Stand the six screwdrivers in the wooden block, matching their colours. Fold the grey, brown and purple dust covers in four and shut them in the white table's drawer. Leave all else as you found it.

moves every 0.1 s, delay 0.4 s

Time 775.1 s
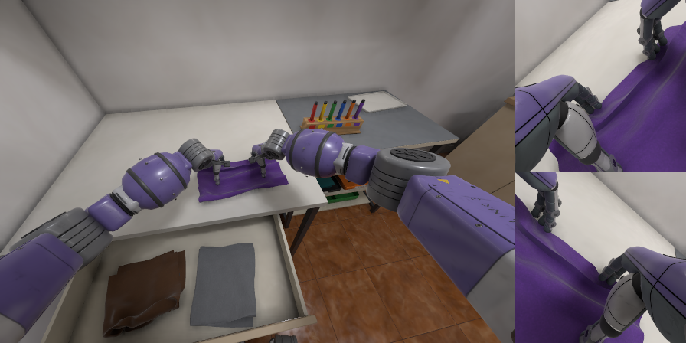C548 R503626372499600502463498593087t515496625i521598626m504599625r488597622e565556299 L465627365500600502498502400089t515506625i521401626m504402625r487403622e419575279 E500549

R500498500t500501500i500502499 L500498500t501501500
R501490500500499500500t500505501i500499500m500498500r500494500 L500491500500501500500
R503482499500497500500t500516503i500493502m500494500 L499483500500503500500t500494501i500502500m500504500r500504500
R506476496500494500500t501533503i499485503m500489501 L497476500500505500500t500487501i500508500m500510500r500509500
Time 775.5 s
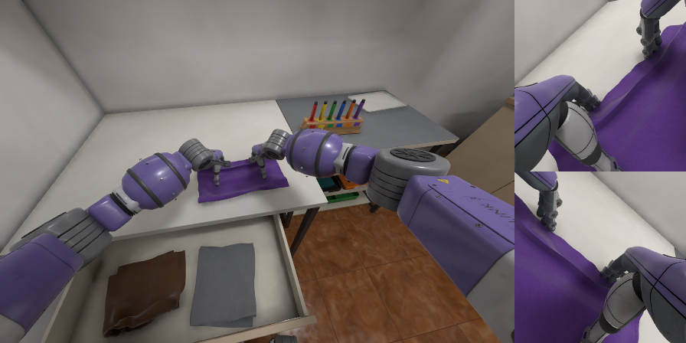C548 R503627372499600502463498593096t515491624i521602626m504601625r488602622e565556299 L465627365500600502498502400095t515508624i521398625m504399625r487398622e419575279 E500549

R510474494500491500500t500501499i500504498m500497500 L495475501500508500500t500488500i500509500m500512500r500511500
R515478491499487500500t500496498i500502498m500495500r500494500 L493480502500512500500t500490500m500512500r500511500
R518483489499484499500t499493497i501502497m500496499r500489500 L491486502499514500500t500493499i500507499m500505500r500504500
R518486488499483499500t500504499m500495500 L491488502499515500500i500508500m500505500r500504500
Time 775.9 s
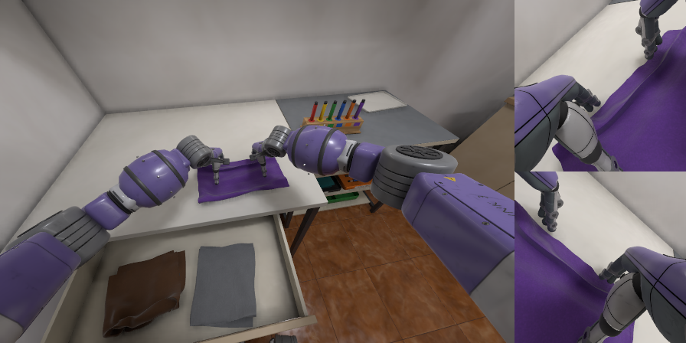C548 R504621372499600502460498592081t515501626i521595627m504597625r488597622e569553299 L464622365500600502495502400090t515506625i521401626m504401625r487400622e416573279 E500549

R519485488499483500500t500501499m500495500r500496500e523487494 L490489502499516500500i500503500r500504500
R519486488499483500500t500503500i500495499m500495500r500498500e521488493 L490488502500516500500m500501500
R518485488499483500500t500510500i500496501 L491488501500515500500t500491500i500503500m500502500
R518486488499483500500t502530496i499485500m500492499 L491489502500515500500t499500501i500503500m500501500
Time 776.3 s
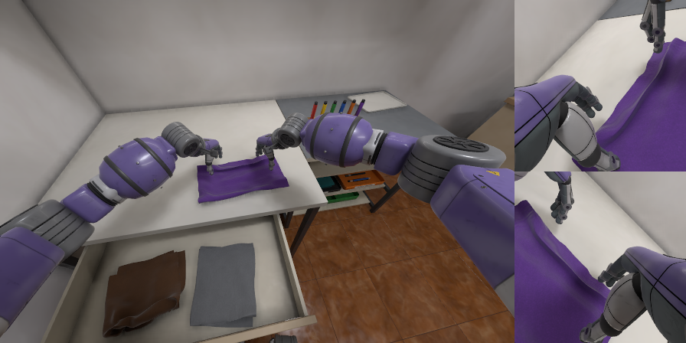C548 R511612368500600501442499582071t515505625i521591627m504590625r488589622e580547297 L461613366500600501477501403066t515493624i521411626m504413625r487411622e411568280 E500549

R516487489499483500500t500499500i500498500m500499500 L491489501499515500500
R510491491500483500500i500500499 L490488502499515501500t500504500m500499500
R505495493500483500500t499485501i500503499m500502500r500499500 L491489501499515501500
R504497493499483500500t500494500i500501500m500501500 L493491501500516500500
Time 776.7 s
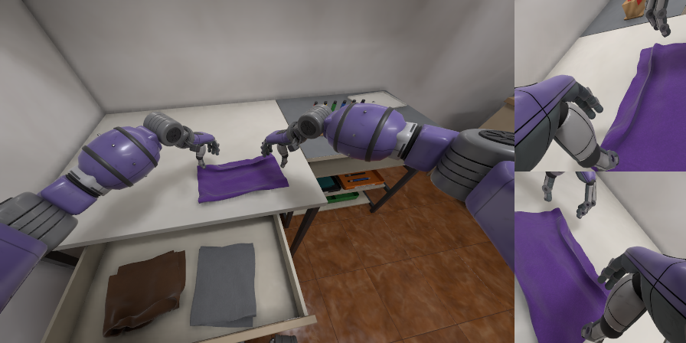C548 R519606362500600500423499564058t515513625i521587626m504585625r488585622e589544294 L457608366500600501454501411057t516487624i521415626m504416625r487415622e408563280 E500549

R503497493499483500500t500498500 L495493500500516500500
R503496493500484500500 L497494500501515500500
R503496493500483500500 L497495500501515501500
R503497493500483499500 L498496499501515501500
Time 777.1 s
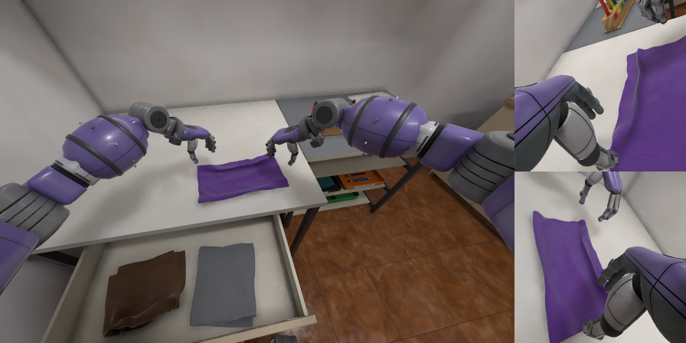C548 R523602358499600500410499543058t515511624i521584625m504584625r488585622e591544293 L453603367500600500435500424060t515491624i521416626m504415625r487415622e407559282 E500549

R503497493500484499500e495497504 L498495500501515500500
R503496493500483500500e495496504 L498495500501515500500
R503496494500484500500 L498496499501515501500
R503497494500486500500 L498496499501513501500
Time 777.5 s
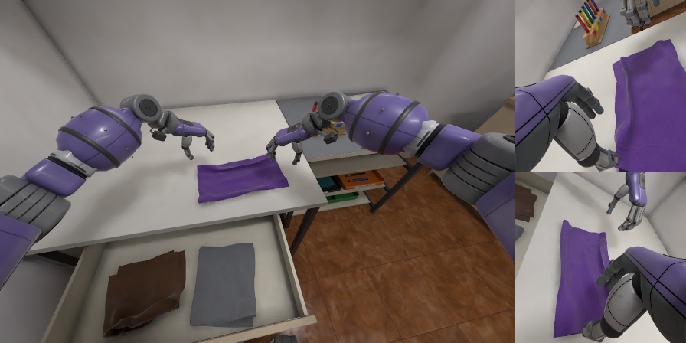C548 R524600355499600500402499518060t515509625i521585626m504584625r488584622e589545293 L452601367499600502419500441060t515491624i521416626m504415625r487415622e409558285 E500549

R502498495500489500500 L498497500500510501500
R502499497499492500500 L499498500500508501500
R501499498499495500500 L500499499500505500500
R500499499500498500500 L499499500500502500500
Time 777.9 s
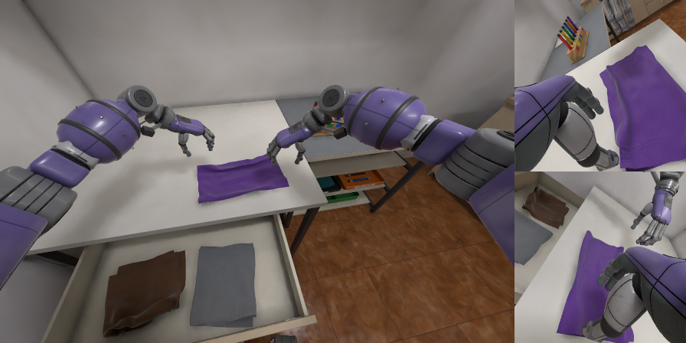C548 R526599352500600500400500494060t515509625i521585626m504584625r488584622e587544295 L451599367499600504408501461060t515491624i521416626m504415625r487415622e412556288 E500549

hold
L500500500
hold
R497502500t500504500i500497500m500496501r500496500 L503502501t500495500i500503500m500505500r500504500
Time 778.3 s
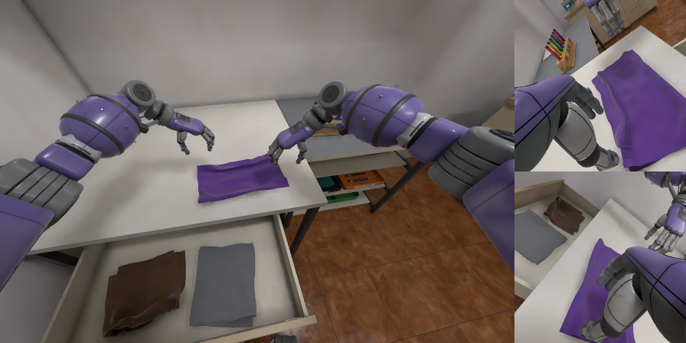C548 R526598351500600500401499483060t515509625i521585626m504584625r488584622e586544296 L450598366499600504404500471060t515491624i521416626m504415625r487415622e413555289 E500549

R488505498500499499500i500496500 L511505502i500504500r500505500
R478509497500498499500t500504500m500496500r500496500 L520509504500501500500
R470511496500497500500i500499500m500499500 L527512505t500497500m500501500
R465513495500497500500t500510499i500495499m500496499 L531514506t499500500m500501500e517502509
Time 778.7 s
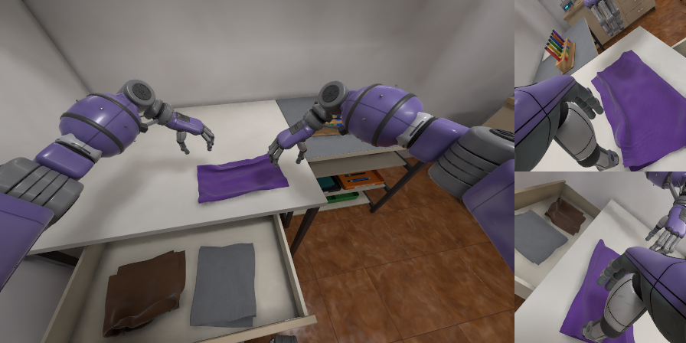C548 R526598351500600500401500483059t515510625i521584626m504583625r488584622e586544296 L451598367499600504404500471059t515490624i521416626m504416625r487416622e414555290 E500549

R463514494500497500500t500501500i500499500m500499500 L533514506500501500500t500496500i500503500m500502500e520502510
R462514494500497500500i500499500e476505507 L534514507t499500500i500501500m500501500
R464514495501497500500e475504507 L533515507500501500500t500501500
R467515496m500501500 L529517506t500502500m500499500
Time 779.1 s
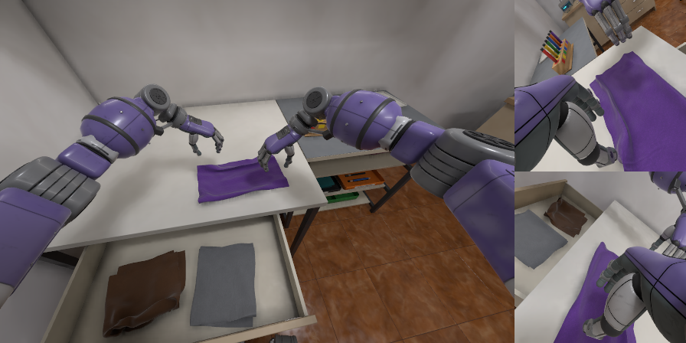C548 R514603349501600500402500479050t515515624i521580626m504579626r488580622e578547298 L461603369499600504404500472051t515486624i521420626m504420625r488420622e420556292 E500549

R473524495500499500500 L523525504t500501500
R480529497500499500500 L516530502
R486529498 L511528502
R490525498 L509523502501501500500
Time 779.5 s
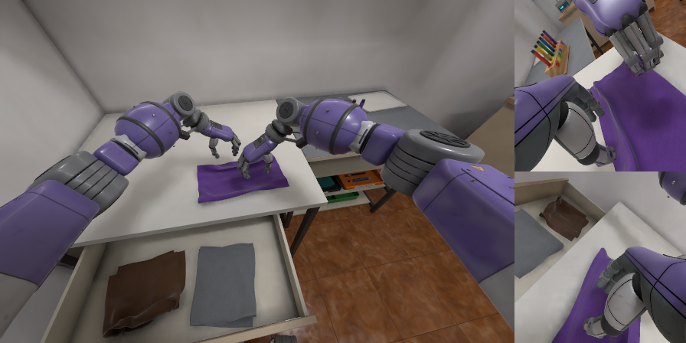C548 R498609347501600500403501475049t515515625i521579626m504579625r488580622e567549301 L476610372499600503404500473050t515486624i521421626m504421625r488420622e431557297 E500549

R494519499 L506517501
R497512499 L504511501
R498506500
hold
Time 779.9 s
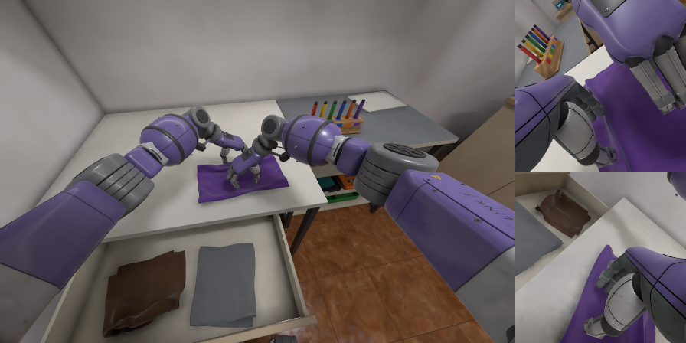C548 R491621345501600500403501474050t515515625i521579626m504579625r488580622e558556300 L481622372499600503403500474050t515486624i521421626m504420625r488420622e441560298 E500549

R500500500 L499500500
L500501500
hold
hold
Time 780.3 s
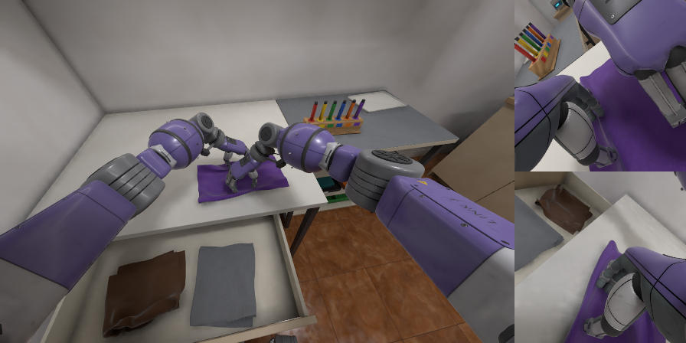C548 R490625345501600500403501474050t515515625i521579626m504579625r488580622e556558300 L482624373499600504403500474050t515486624i521421626m504420625r488420622e443560298 E500549

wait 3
R500499501
hold
R500500500
hold
hold
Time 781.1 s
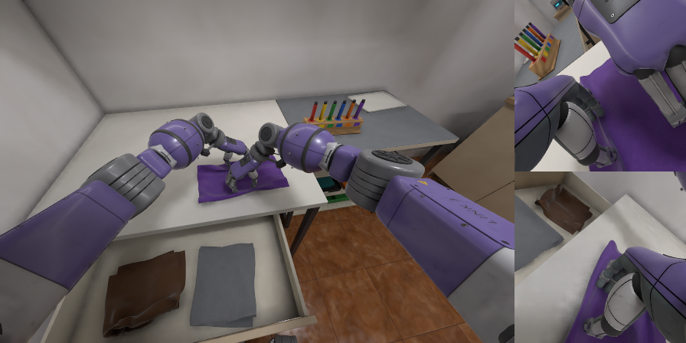C548 R490625345501600500403501474050t515515625i521579626m504579625r488580622e556558300 L482625373499600504403500474050t515486624i521421626m504420625r488420622e444561298 E500549

R500502500 L500502500
R500505500 L500505500
R500507500 L500506500
R500507500 L500506500
R500507500 L500507501
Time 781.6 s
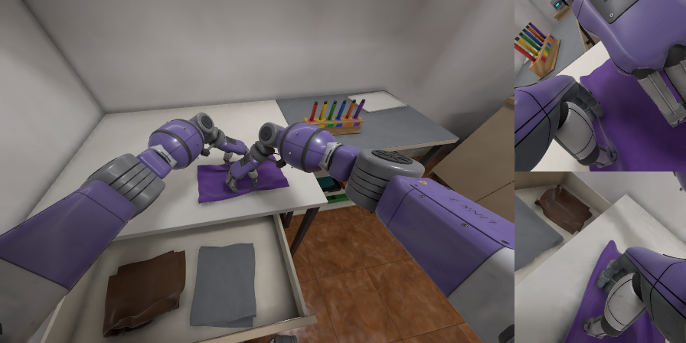C548 R490625345501600500403501474050t515515625i521579626m504579625r488580622e556558300 L482625373499600504403500474050t515486624i521421626m504420625r488420622e444561298 E500549

R500506500 L500507501i501500499
L499506500
R501505500
L499505500
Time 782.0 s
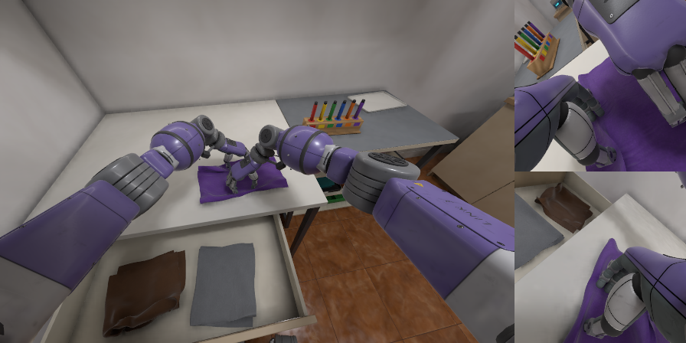C548 R490627346500600500403500474050t515514625i521579625m504579625r488580622e555559300 L483627373500600504403501474050t515486624i521421626m504421625r488420622e446560299 E500549

R501504501i501501500 L499504500
Rm500502501 Li500499501
Lt500499500
Ri500501500
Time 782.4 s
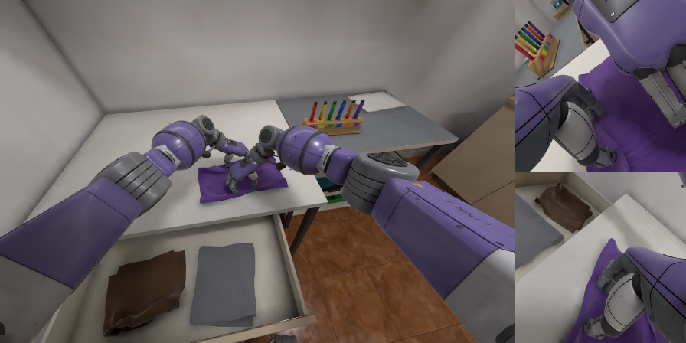C548 R490627346500600500403500474050t515514625i521579625m504579625r488580622e555559300 L483627373499600504403500474050t515486624i521421625m504421625r488420622e447560299 E500549

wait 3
Lm500499500
Rt500505499i500496500m499496500r500495500 Lt500495500i500504500m500504500r500505500
Rt500505500i500495500m500495500 Li500505500m500505500
Rr500494500 Lm500505500r500505500
R501504500t500504500i500495500m500495500r500494500 Lt500496500i500505500m500505500r500506500
Rt500504500i500495500m500496500r500494500 Lt500496500i500505500m500505500r500506500
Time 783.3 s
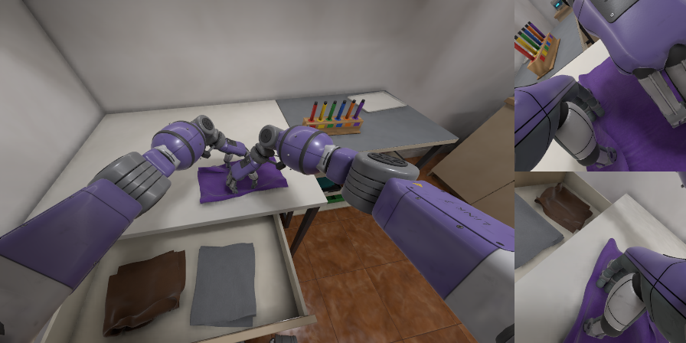C548 R490627346500600500403500474050t515514625i521579625m504579625r488580622e555559300 L483627373500600504403501474050t515486624i521421625m504421625r488420622e446560299 E500549

Rt500504500m500496500r500494500 Lt500496500i500505500m500505500r500506500
Rt500504500i500496500m500496500r500494500 Lt500496500i500505500m500505500r500506500
Rt500505500i500495500m500496500r500494500 Lt500495500i500506500m500505500r500506500
Rt500505500m500496500r500494500 Lt500495500i500506500m500505500r500506500
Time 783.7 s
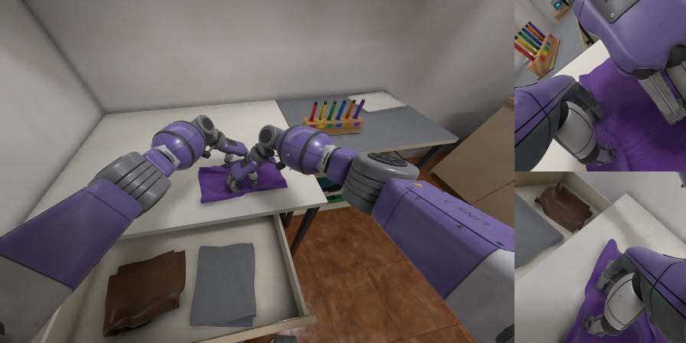C548 R490627346500600500403500474041t515518624i521574625m504573625r488572622e555559300 L483627373500600504403501474041t515482624i521425625m504427625r488428622e446560299 E500549

Rt500506500i500495500m500496500r500494500 Lt500494500i500506500m500505500r500506500
Rt500506500i500495500m500496500r500494499 Lt500494500i500507500m500505500r500506500
Rt500506500i500495500m500496500r500494499 Lt500494500i500507500m500505500r500506500
Rt500506500i500495500m500496500r500494500 Lt500493500i500507500m500506500r500506500
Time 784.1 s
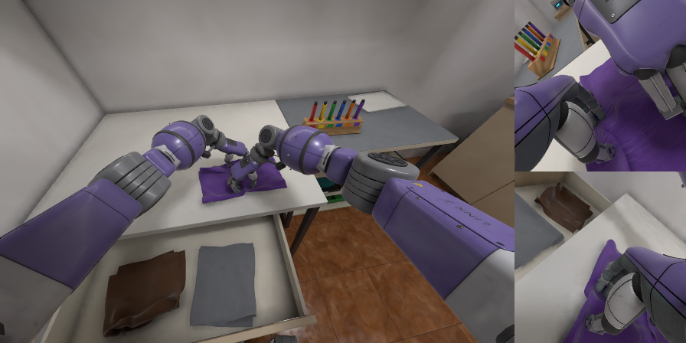C548 R490627346500600500403500474034t515521625i521570625m504569625r488564622e555559300 L483627373500600504403501474034t515480625i521429626m504433625r488435622e446560299 E500549

Rt501507499i500495500m500496500 Lt500493499i500508499m500506499r500506499
Rt501508499i500495500m500496500r500495500 Lt500493499i500508499m500506499r500506499
Ri500494499m500496500r500494500 Lt500493499i500508499m500505500r500506500
Rt500506500i500494500m500496500r500494500 Li500503500m500504501r500505500
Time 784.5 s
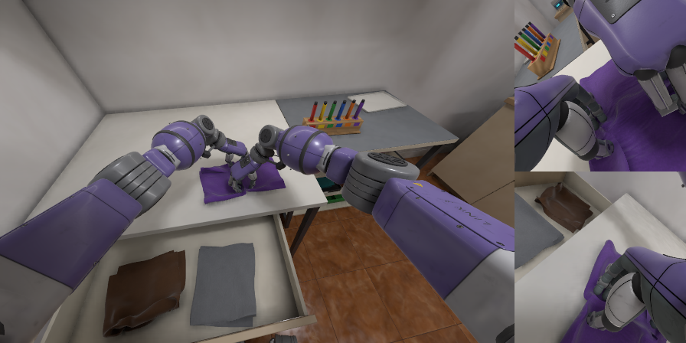C548 R490627346501600500403501474025t514525625i521565625m504564625r488557621e555559300 L483627373500600504403501474023t515475625i521435626m504439626r488442622e446560299 E500549

R501504500t500506500i500494500m500496500r500495499 Lt500494500i500500499m500504501r500504500
Rt500502500i500494500m500495501r500496499 Lt500494500m500505500
Ri500492499m500495500 Lt500493500m500506500r500502500
Ri500492499m500495500 Lt501492498i500504499m500503498r500499500
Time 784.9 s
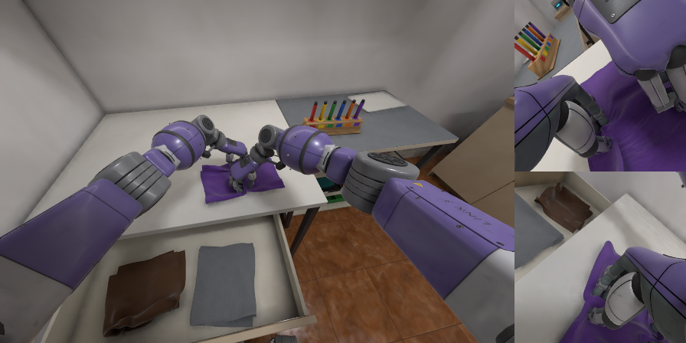C548 R490627346500600500403500474016t515530625i521560626m504560625r488552622e555559300 L483627373500600504403501474010t515469624i521442626m504446625r487449622e446560299 E500549

R502505500i500492499m500494500 Lt503474490i499515496m501508496r500499500
Ri500493498 L498504499t506459478i498524490m501513492r500500499
R502505500m500494499 Lt507456473i498526487m501515491r500501500
Rt502518495i499492497m500496498 L499504500t506458474
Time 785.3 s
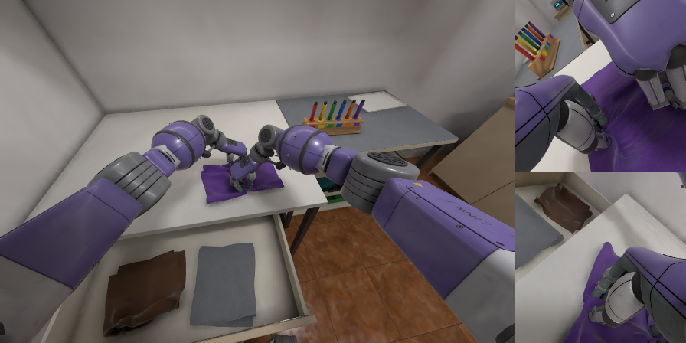C548 R490626346500600500403500474010t515529625i521555626m504555626r487548622e555559300 L483626373499600504403501474007t515467625i521441625m504449627r487453622e446560299 E500549

Rt504536486i498485493m501492495
Rt507549473i497477486m501488492 L499504500m501515491
Rt508549472i497475485 Lt506458474i498525487m501516491
Rm500488493 L499505500
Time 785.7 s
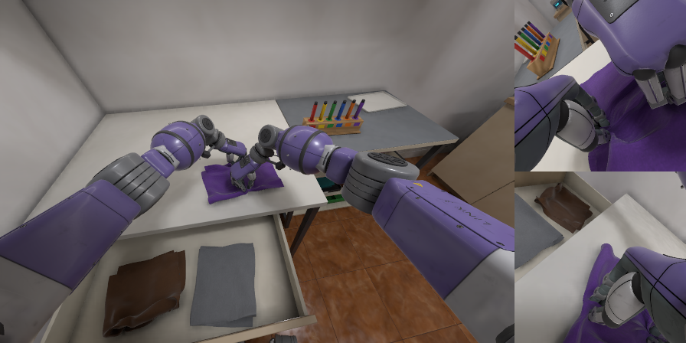C548 R490627346500600500403500474004t514529625i521546624m504549626r487548622e555559300 L483627373499600504403500474000t516461624i522445625m505450626r487452622e446560299 E500549

hold
R500505500m500487493
Rt508547473
hold
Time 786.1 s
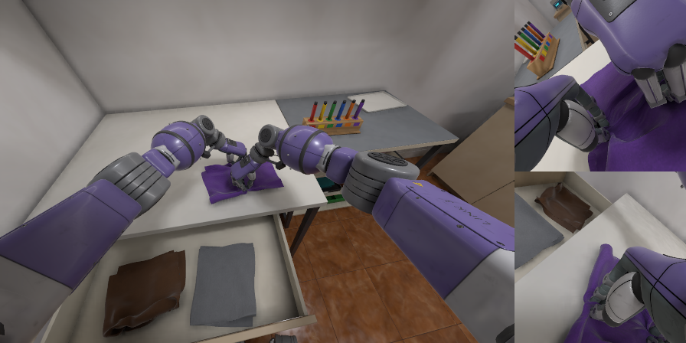C548 R490626346501600500403501474000t514533624i521546624m505548624r487548622e555559300 L483627373499600504403500474000t516461624i521445625m504450625r487453622e446560299 E500549

Rt508548473
Rm502486492
hold
Rt508548472m502486492
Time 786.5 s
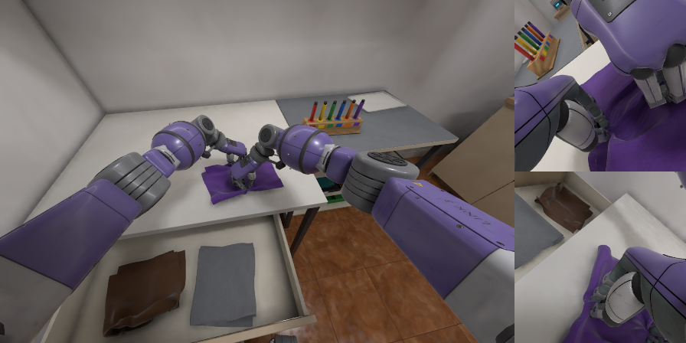C548 R490626346501600500403501474000t514533624i521546624m504548625r487548622e555559300 L483627373499600504403501474000t516461624i521445625m504450625r487453622e446560299 E500549

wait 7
R501493498 L499493500
R501482497 L499481499
R500475497500500501500 L499473498
R501474496 L500473496
R502473497 L500473497
R501475497i496473484 L500475498499500501500
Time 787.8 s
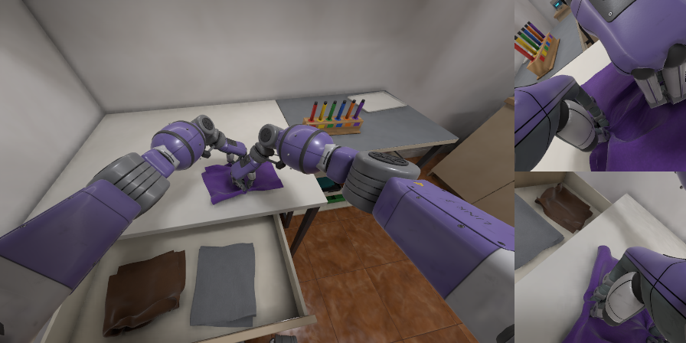C548 R490624345501600500403501474000t514534624i521547625m503548625r487548622e558557300 L482624373499600504403500474000t516461624i521445625m504450625r487453622e442561298 E500549

R500485498 L500486500
L500495500
Ri496473484
hold
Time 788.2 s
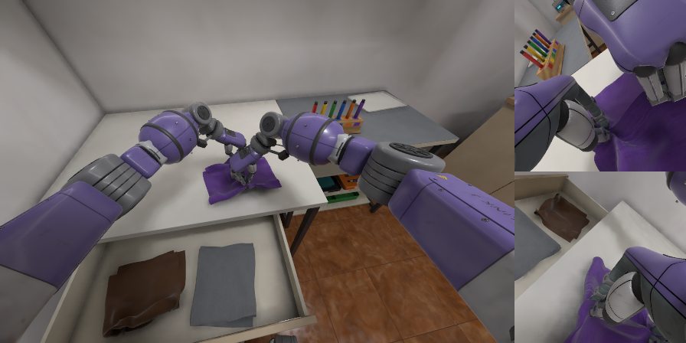C548 R490612344500600501403500474000t514535624i521548625m503548625r487548622e563553301 L483612372499600504403500474000t516461624i521445625m504450625r487453622e436559297 E500549

hold
Rm502485492
hold
L501501501
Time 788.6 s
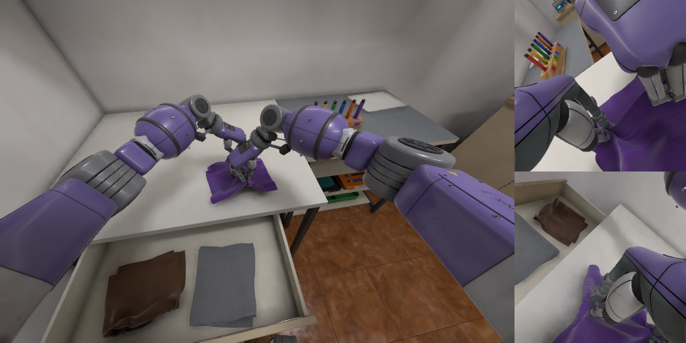C548 R490610343500600500403500474000t514535624i521548625m504548625r487547622e564552301 L483610371498600503403499474000t516461624i521445625m504450625r487453622e436558298 E500549

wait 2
R500501499 L499501500
hold
R500501500
hold
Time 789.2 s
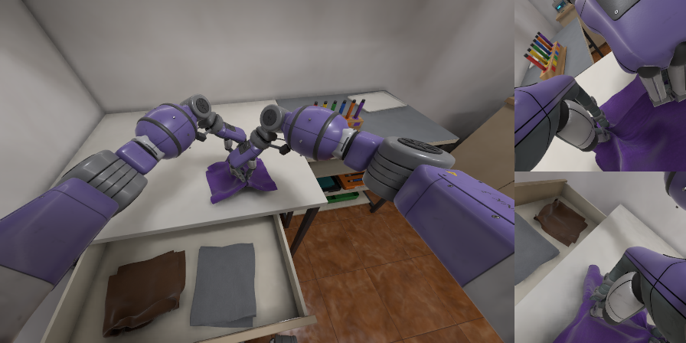C548 R490610343500600500403500474000t514535624i521548625m504548626r487547622e564552301 L483610372498600503403499474000t516461624i521445625m504450625r487453622e436558298 E500549

hold
R501492498e505493501 L501492498
R502483496e509489502 L502483496
R503475494500501500500e512487501 L503475494500501499500
R502471493499502500500e513486501 L504471493
R503468493 L504467493501501500500
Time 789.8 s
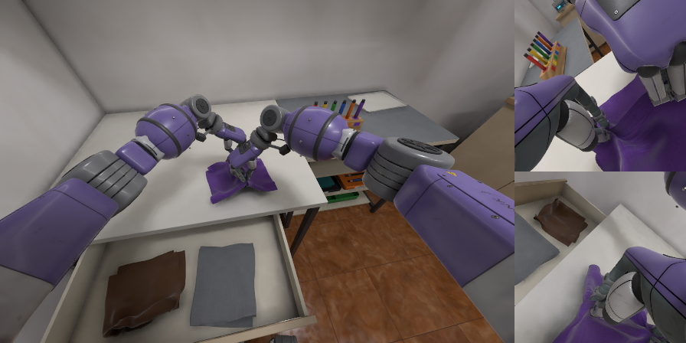C548 R490610343500600500403500474000t514535624i521548625m504548626r487547622e564551301 L483610371498600503403499474000t516461624i521445625m504450625r487453622e435558298 E500549

R503470492499501500500 L504469492500502500500
R503467494500502500500 L504467493i498526487e492486502
R503469494 L504469493500501499500
R503472494 L503472493500501499500
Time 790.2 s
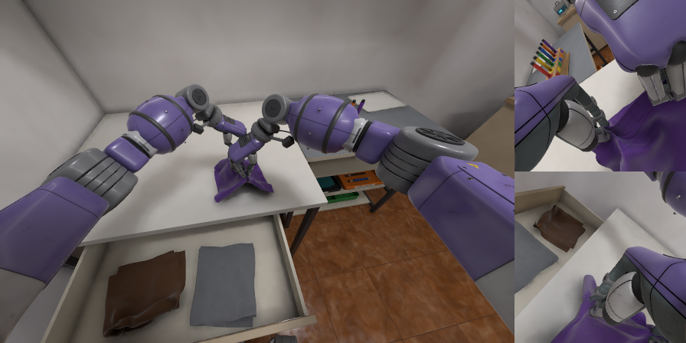C548 R491598341500600500403500476000t514535624i521548625m504548626r487547622e570545302 L484598369499600504403500475000t516461624i521445625m504450625r487453622e431556297 E500549

R502477495500501500500 L503476494500501500500
R502483496 L503482496500501500500t506457473
R501488497 L502487498
R500494499499500500500 L501494499i498526486
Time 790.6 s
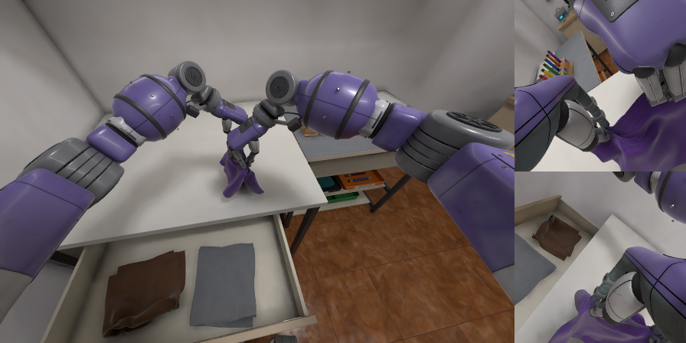C548 R493585338500600500403500477000t514535624i521548625m504548626r487547622e574539302 L486585366499600504403500477000t516461624i521446625m504451625r487453622e427550298 E500549

hold
R500500500
L500500500
hold
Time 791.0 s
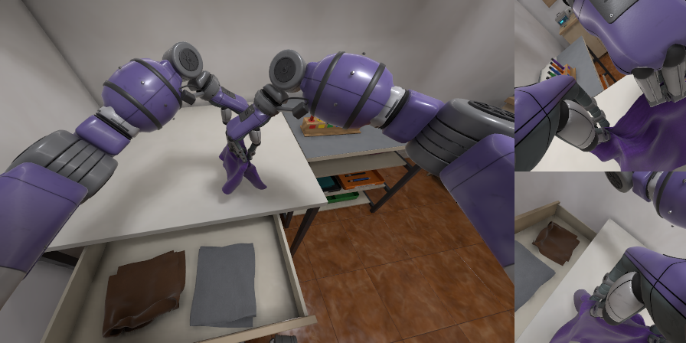C548 R493578336500600500402500478000t514535624i521548625m504548626r487547622e575537302 L487577364500600505403501478000t516461624i521446625m504451625r487453622e427548299 E500549

hold
hold
hold
hold
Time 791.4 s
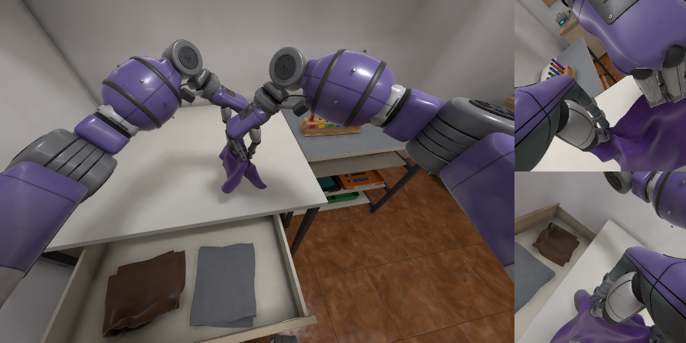C548 R493578336500600499402500478000t514535624i521548625m504548626r487547622e575537302 L487577364500600504402501478000t516461624i521446625m504451625r487453622e427548299 E500549

hold
hold
hold
hold
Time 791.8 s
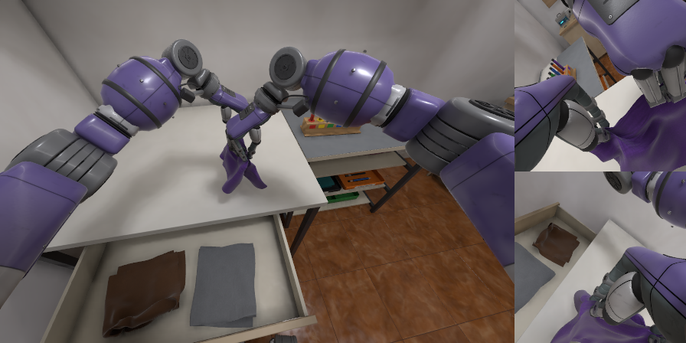C548 R493578336500600499402500478000t514535624i521548625m504548626r487547622e575537302 L487577364500600504402501478000t516461624i521446625m504451625r487453622e427548299 E500549

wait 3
B499500500
B491498499
L500499499 B478494498
B463490497
B452487497
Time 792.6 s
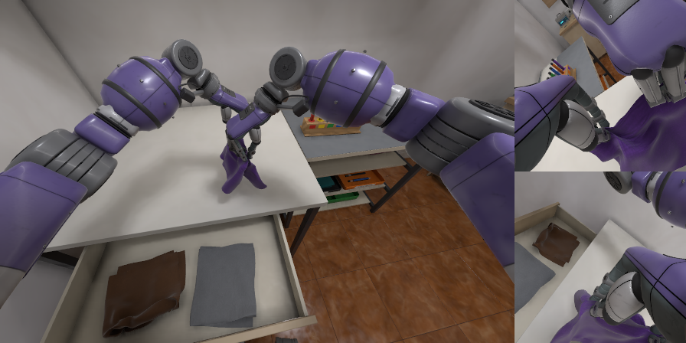C548 R493578336500600499402500478000t514535624i521548625m504548626r487547622e575537302 L487577364500600504402501478000t516461624i521446625m504451625r487453622e427548298 E500549

B446486496
B444486496
B448487496
B456489496
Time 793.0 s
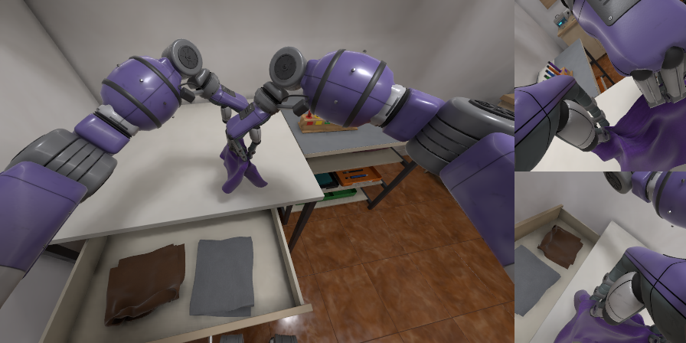C549 R494578336500600499402500478000t514535624i521548625m504548626r487547622e576537298 L487577364500600504402501478000t516461624i521446625m504451625r487453622e428548295 E500549

B467491497
B480495499
hold
hold
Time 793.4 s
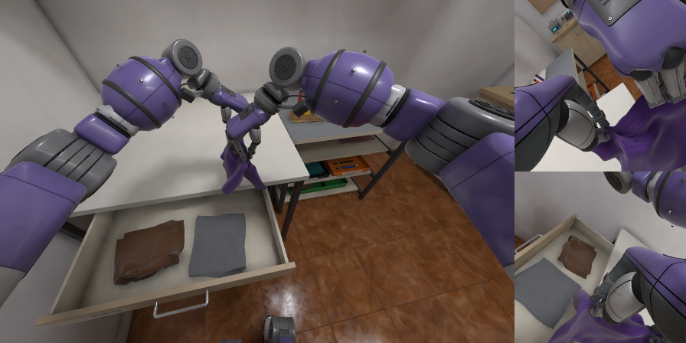C548 R493577336500600499402500478000t514535624i521548625m504548626r487547622e576537300 L487577364500600505402501478000t516461624i521446625m504451625r487453622e428548297 E500549

hold
R500500500
L501499498500501500500
L500499499
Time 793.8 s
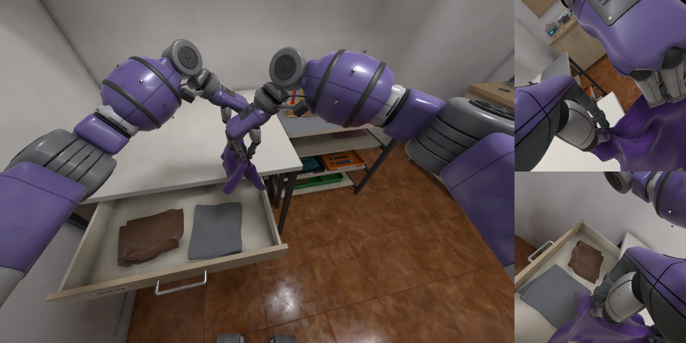C548 R493577336500600500402500478000t514535624i521548625m504548626r487547622e575537302 L487577364500600505403501478000t516461624i521446625m504451625r487453622e427548299 E500549

hold
hold
hold
hold
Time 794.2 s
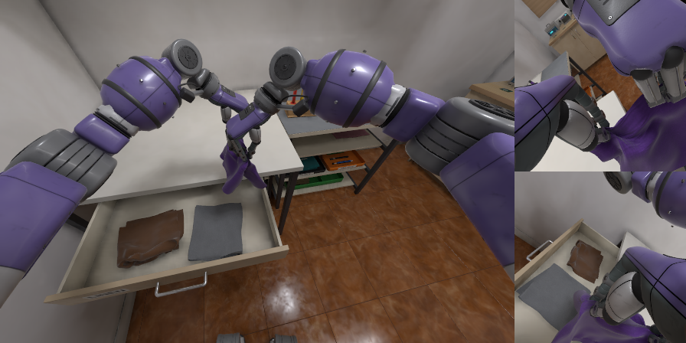C548 R493578336500600499402500478000t514535624i521548625m504548626r487547622e575537302 L487577364500600504402501478000t516461624i521446625m504451625r487453622e427548299 E500549

hold
R507501498 L508501498
R516501495 L516502495
R524502493 L524502493
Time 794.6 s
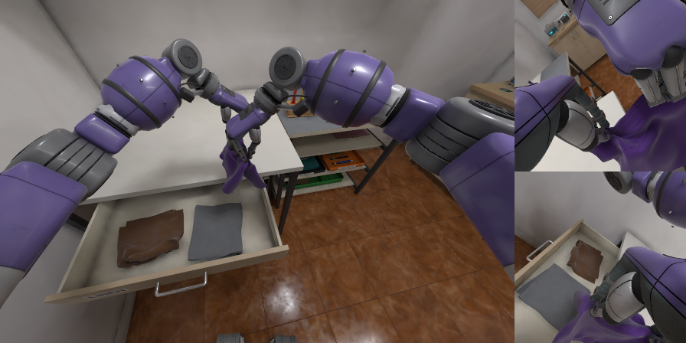C548 R493578336500600499402500478000t514535624i521548625m504548626r487547622e575537302 L487577364500600504402501479000t516461624i521446625m504451625r487453622e427548299 E500549

R528503491 L529502492
R529503491500501500500 L529502492500501500500
R530502491 L530503492
R530502491e525499485 L530503492
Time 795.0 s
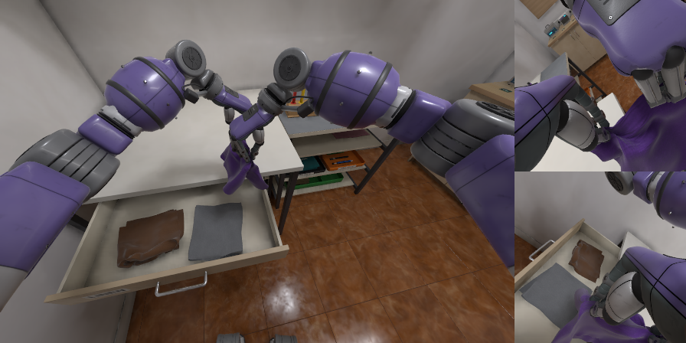C548 R498578335500600500402500478000t514535624i521548625m504548626r487547622e581537299 L492578362500600504402501478000t516461624i521446625m504451625r487453622e430549299 E500549

R529503491e524498485 L530502491
R529503492 L530502491
R529503491 L529503492
R529502491 L529502492500501500500
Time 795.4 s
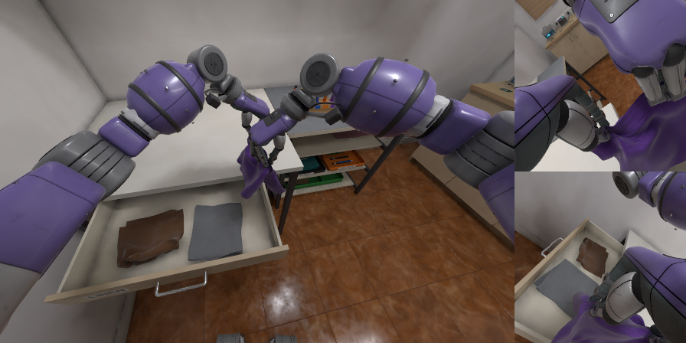C548 R511579331500600500402500479000t514535624i521548625m504548626r487547622e592538293 L505579359500600504402500479000t516461624i521446625m504451625r487453622e436550301 E500549

R529504491500501499500 L530504491
R526510492 L527509492
R522517493500500499500 L522516493500500499500
R518522494500500498500 L518522494501500498500e506510496
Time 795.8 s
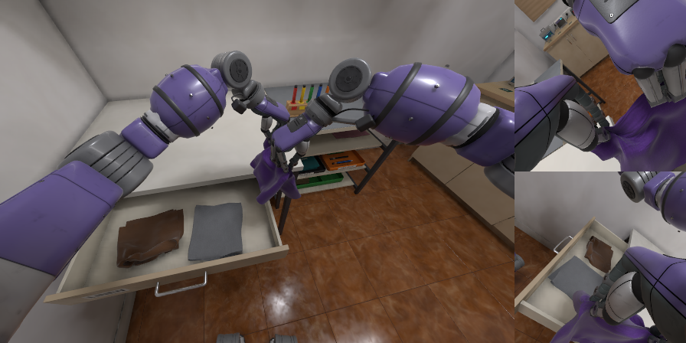C548 R524580327500600500402500479000t514535624i521548625m504548626r487547622e602538286 L518580355500600504402500480000t516461624i521446625m504451625r487453622e444551302 E500549

R514526494500500497500 L514526494501500497500
R512527494500500497500 L512527494500500497500
R511528495501500497500e505505492 L511529494500500497500
R508529497501500497500e503505495 L508529497501500497500
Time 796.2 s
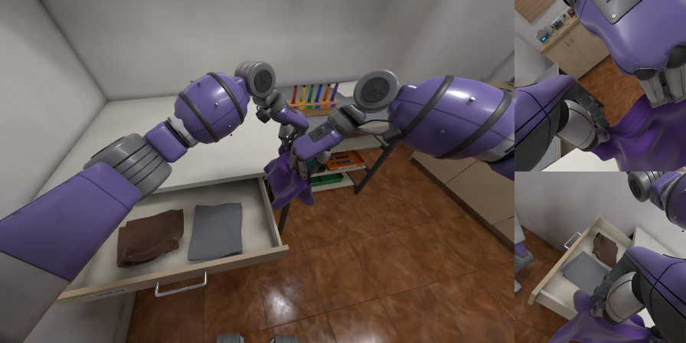C548 R535586324501600500402501480000t514535624i521548625m504548626r487547622e608540279 L529585352500600504402501480000t516461624i521446625m504451625r487453622e450554301 E500549

R504530498501500497500e499508498 L504530499501500497500
R500527499500500497500e497509500 L501527499501500497500
R500521500e497507501 L499522500m502516491
R500517500501500498500 L498518500500500498500
